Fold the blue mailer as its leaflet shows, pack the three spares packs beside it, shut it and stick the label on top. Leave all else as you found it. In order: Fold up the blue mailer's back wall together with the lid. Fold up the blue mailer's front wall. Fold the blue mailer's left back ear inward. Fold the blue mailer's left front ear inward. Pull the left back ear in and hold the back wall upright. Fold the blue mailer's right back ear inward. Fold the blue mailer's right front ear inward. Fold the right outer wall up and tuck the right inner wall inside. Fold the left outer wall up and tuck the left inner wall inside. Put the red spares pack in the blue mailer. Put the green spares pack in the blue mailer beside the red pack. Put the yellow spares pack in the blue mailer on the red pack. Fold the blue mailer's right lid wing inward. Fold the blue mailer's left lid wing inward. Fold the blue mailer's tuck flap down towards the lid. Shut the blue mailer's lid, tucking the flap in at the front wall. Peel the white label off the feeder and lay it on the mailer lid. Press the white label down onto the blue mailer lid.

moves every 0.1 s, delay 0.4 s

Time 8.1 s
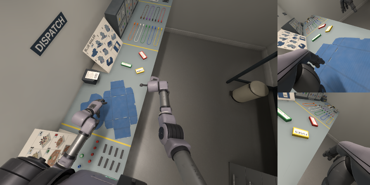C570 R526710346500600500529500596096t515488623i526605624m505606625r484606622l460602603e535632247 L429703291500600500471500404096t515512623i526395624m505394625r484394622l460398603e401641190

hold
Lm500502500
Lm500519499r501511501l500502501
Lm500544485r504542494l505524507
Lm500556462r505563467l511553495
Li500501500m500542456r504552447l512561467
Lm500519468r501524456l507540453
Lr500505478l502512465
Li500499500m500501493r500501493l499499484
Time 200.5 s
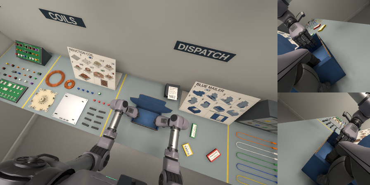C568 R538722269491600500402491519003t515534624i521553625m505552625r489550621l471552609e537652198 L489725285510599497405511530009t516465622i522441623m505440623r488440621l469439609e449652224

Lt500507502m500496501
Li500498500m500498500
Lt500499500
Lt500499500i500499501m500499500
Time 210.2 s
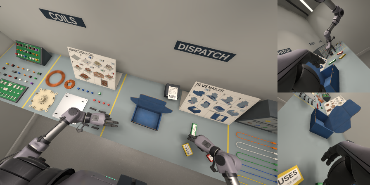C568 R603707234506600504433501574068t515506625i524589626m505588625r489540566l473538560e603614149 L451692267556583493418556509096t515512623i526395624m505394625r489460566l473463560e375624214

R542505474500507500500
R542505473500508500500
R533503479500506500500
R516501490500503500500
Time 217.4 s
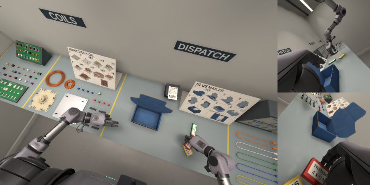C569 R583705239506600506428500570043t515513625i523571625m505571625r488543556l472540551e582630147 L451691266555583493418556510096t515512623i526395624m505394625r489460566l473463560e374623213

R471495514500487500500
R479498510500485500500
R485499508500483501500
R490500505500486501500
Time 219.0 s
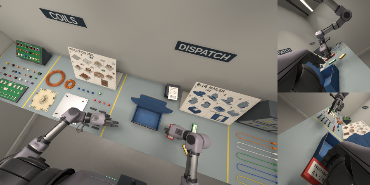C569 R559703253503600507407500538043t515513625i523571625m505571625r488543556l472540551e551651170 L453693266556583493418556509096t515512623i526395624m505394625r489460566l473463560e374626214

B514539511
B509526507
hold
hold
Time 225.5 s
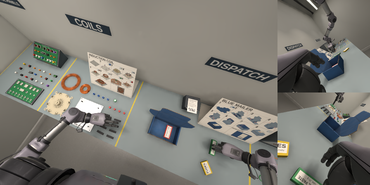C569 R642712227503600508409500541057t515511624i524583625m505583625r489540566l473538559e612620173 L453693268556583493418556509096t515512623i526395624m505394625r489460566l473463560e376625215

hold
hold
R499501500
hold
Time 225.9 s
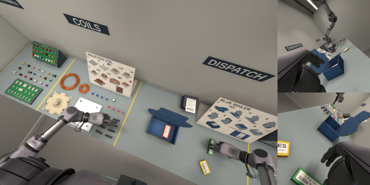C569 R640710226504600508409500541057t515511624i524583625m505583625r489540566l473538559e612618169 L450691267556583493418556509096t515512623i526395624m505394625r489460566l473463560e374621215

L500500500
hold
hold
hold
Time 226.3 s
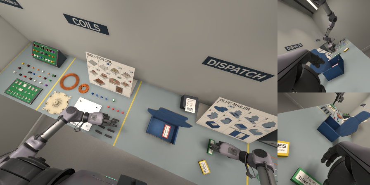C569 R639710226503600508409500541057t515511624i524583625m505583625r489540566l473538559e611618169 L449691267556583493418556509096t515512623i526395624m505394625r489460566l473463560e373621215

hold
R500502500
R503515501
R505528502500499500500
R503531503
R502528501
R501524500
R500520500
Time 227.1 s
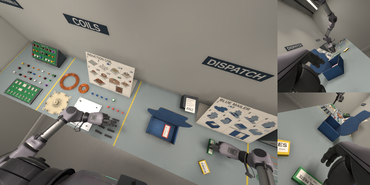C569 R640714226503600508409500541057t515511624i524583625m505583625r489540566l473538559e609624175 L449691267556583493418556509096t515512623i526395624m505394625r489460566l473463560e373621215

R500512500
R500504500
hold
Rt500502500i500498500m500498500
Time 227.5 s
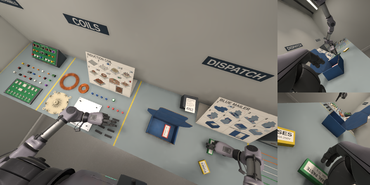C569 R640726227503600509409499541057t515511624i524583625m505583625r489540566l473538559e605629189 L449691267556583493418556509096t515512623i526395624m505394625r489460566l473463560e373621215

Rt500505500i499495500m500495500
Rt500505500m500495500
Rt500505500i500495500m500495500
Rt500504500i500495500m500495500
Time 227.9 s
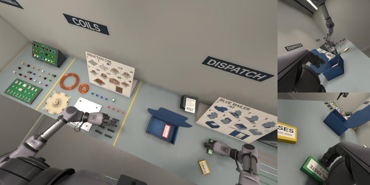C569 R640728227503600508409500541057t515511624i524582625m505582625r489540566l473538559e605630190 L449691267556583493418556509096t515512623i526395624m505394625r489460566l473463560e373621215

Rt500504500i500495500m500495500
Rt500504500i500495500m500495500
Rt500504500i500495500m500495500
Rt500504500i500496500m500495500
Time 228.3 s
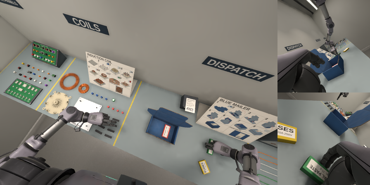C569 R640728227503600508409500541045t515517624i523576625m505576625r489540566l473538559e605630190 L449691267556583493418556509096t515512623i526395624m505394625r489460566l473463560e373621215

Rt500504500i500496500m500495500
Rt500499500i500495500m500498500
Rt500502500i500499500
Rt501507499i500499500m500497499r500500499l500500499
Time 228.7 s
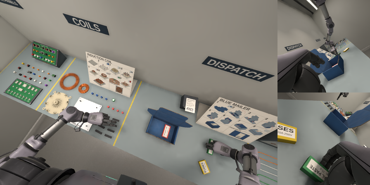C569 R640728227503600508409500541035t515520624i523571625m505571625r489540566l473538559e605630190 L449691267556583493418556509096t515512623i526395624m505394625r489460566l473463560e373621215

Rt501513498i500498499m500495498r500500497l500500497
Ri500496499
Rt501512498i499493499m500493498r500500497
Rr500500497l500500498
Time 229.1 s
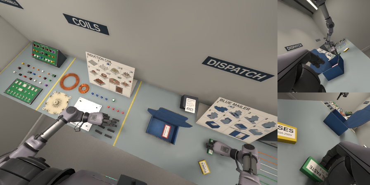C569 R640728227503600508409500541034t515520625i522569626m505569626r489540566l473538559e605629190 L449691267556583493418556509096t515512623i526395624m505394625r489460566l473463560e373621215

Rl500500498
Rr500500497l500500498
R501498500i500495498r500501497l500501498
R501484500
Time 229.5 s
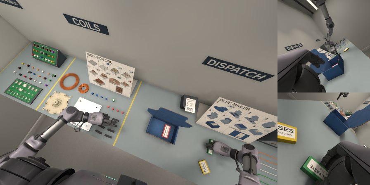C569 R640728227503600508409500541031t515522624i522568626m505568625r489540562l473538555e605630190 L449691267556583493418556509096t515512623i526395624m505394625r489460566l473463560e373621215

R501468500r500501497l500501498
R500459498
R497459500500500500500
R483468502t500512497r500501499l500501499
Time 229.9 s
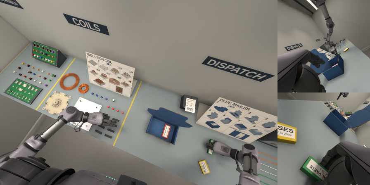C569 R640725227503600508409500541031t515522624i522568625m505568625r488541558l473539553e606629187 L449691267556583493418556509096t515512623i526395624m505394625r489460566l473463560e373621215

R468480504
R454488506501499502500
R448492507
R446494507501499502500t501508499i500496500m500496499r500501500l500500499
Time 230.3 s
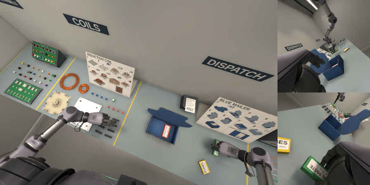C569 R636708227504600507409501541031t515522624i522568625m505568625r488542556l472540552e611618168 L449691267556583493418556509096t515512623i526395624m505394625r489460566l473463560e373621215

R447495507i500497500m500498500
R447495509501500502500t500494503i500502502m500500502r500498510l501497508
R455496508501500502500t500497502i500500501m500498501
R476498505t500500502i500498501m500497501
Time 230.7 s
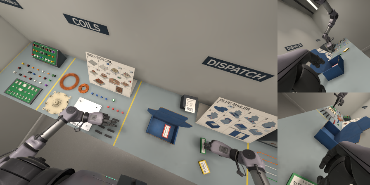C569 R614705230502600508408499539013t515534622i522563624m505561624r488543556l472540551e611613158 L449691267556583493418556509096t515512623i526395624m505394625r489460566l473463560e373621215

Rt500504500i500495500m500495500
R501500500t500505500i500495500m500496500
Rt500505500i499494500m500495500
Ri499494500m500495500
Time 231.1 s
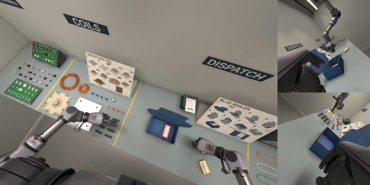C569 R599704232501600509408497539015t515531624i522563625m505560625r489540565l473537559e605616153 L449691267555583493418556509096t515512623i526395624m505394625r489460566l473463560e373621215

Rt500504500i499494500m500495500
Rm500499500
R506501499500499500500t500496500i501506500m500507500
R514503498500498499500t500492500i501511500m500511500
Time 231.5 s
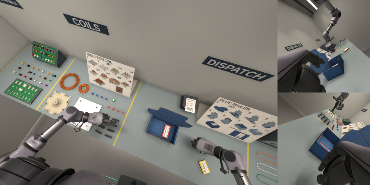C569 R599704232501600509408497539003t515537624i521556626m505554625r489540566l473537559e605616153 L449691267556583493418556509096t515512623i526395624m505394625r489460566l473463560e373621215

R519504496500497499500t500489500i501516501m500513500
R520505496500496500500t500488500i501512500m500512500
R520505496500496500500t500488500i501511499m500512500
R520505496499496499500t500488500i501510499m500512500
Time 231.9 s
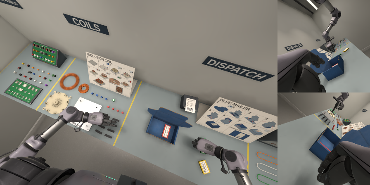C569 R603704232501600509407498537011t515534624i522560626m505560625r489540566l473537559e606616154 L449691267556583493418556509096t515512623i526395624m505394625r489460566l473463560e373621215

R520505495499496499500t500488500i501511500m500512500
R520506496500496499500t500490500i501510500m500510500
R521506496500496499500
R521505496499496499500
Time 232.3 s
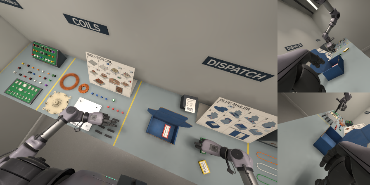C569 R610706230501600509405498532037t515521624i523573625m505573625r489540566l473537559e608617158 L449691267556583493418556509096t515512623i526395624m505394625r489460566l473463560e373621215

R520505496499496499500
R519505496500497499500
R515504496500498499500
hold
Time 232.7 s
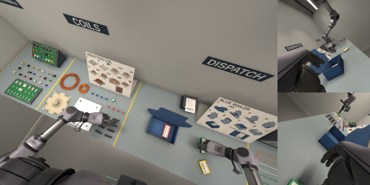C569 R619709228501600509404499527056t515512624i524583625m505583625r489540566l473537559e608619162 L449691267556583493418556509096t515512623i526395624m505394625r489460566l473463560e373621215

hold
R500503501
R501515501
R501528502
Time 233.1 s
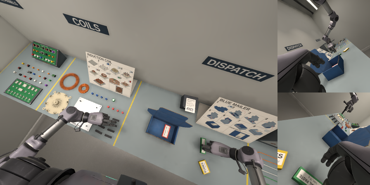C569 R625710227502600509403500524056t515512624i524583625m505583625r489540566l473537559e608620165 L449691267556583493418556509096t515512623i526395624m505394625r489460566l473463560e373621215

R500531502
R500527502
R501522501
R500520500
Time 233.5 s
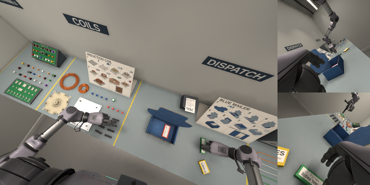C569 R626716227502600509403500524056t515512624i524583625m505583625r489540566l473537559e605626169 L449691267556583493418556509096t515512623i526395624m505394625r489460566l473463560e373621215

R499512500
hold
hold
R500500500500499500500t500503500i500498500m500498500
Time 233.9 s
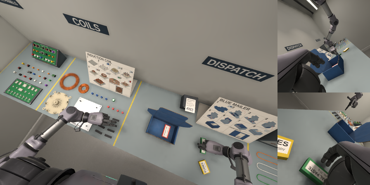C569 R626727228502600509403500524056t515512624i524583625m505583625r489540566l473537559e600632178 L449691267556583493418556509096t515512623i526395624m505394625r489460566l473463560e373621215

R500500500t500507500i499495500m500495500
R500500500500500500500
Ri500495500m500495500
Rt500504500i500495500m500495500
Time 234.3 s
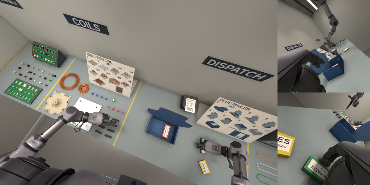C569 R626728228502600509403500523056t515512624i524583625m505583625r489540566l473537559e600633179 L449691267556583493418556509096t515512623i526395624m505394625r489460566l473463560e373621215

Ri500495500m500495500
Rt500503500i500495500m500495500
Rt500504500i500495500m500495500
Ri500495500m500495500
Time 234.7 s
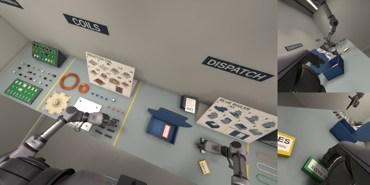C569 R626728228502600509403500523043t515518624i523577625m505576625r489540566l473537559e600633179 L449691267556583493418556509096t515512623i526395624m505394625r489460566l473463560e373621215

Rt500504500i500495500m500495500
Rt500499500i500495500m500501500
Ri499495500m500501500
Rt500505499i500498499m500497499
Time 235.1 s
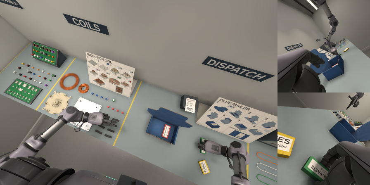C569 R626728228502600509403500523034t515522625i523572625m505571625r489540566l473537559e600633179 L449691267556583493418556509096t515512623i526395624m505394625r489460566l473463560e373621215

Rt500511498i500497499m500494499r500500498l500501499
Rt501515497i500496499m500493498r500500497l500500497
Rt501513497i500495499
R500500500i500494499r500500497l500500498
Rr500500497l500500498
